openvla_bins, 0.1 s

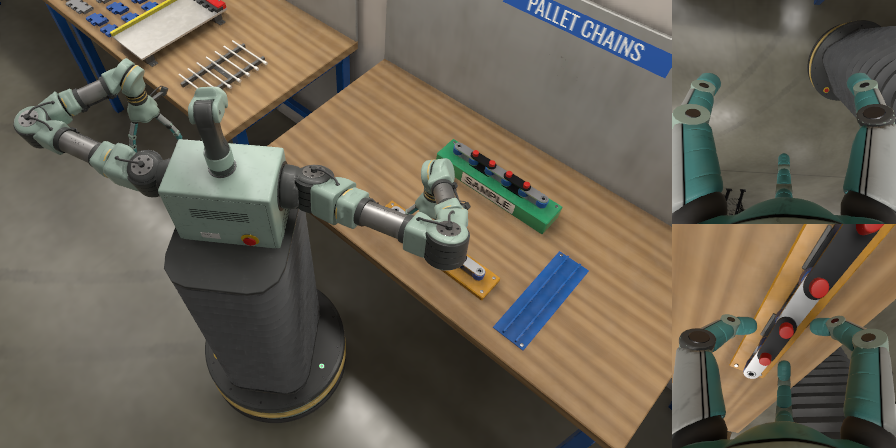R 274 3 1652, 4 56 83, -67 63 -39, 66, tips 0 -42 143, 35 21 143, -35 20 143. L -577 -284 1773, 4 56 83, 99 10 -11, 142, tips 0 82 147, 71 -41 147, -71 -41 147. Base. Camera 2294, -4 -56 -83

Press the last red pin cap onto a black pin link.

130 114 119 128 121 117 143 128 128 128 130 129 129 127 129 129 128 128 128 128 128 128 255 128 128 128 128 128 128 128 128 128 128 128 128
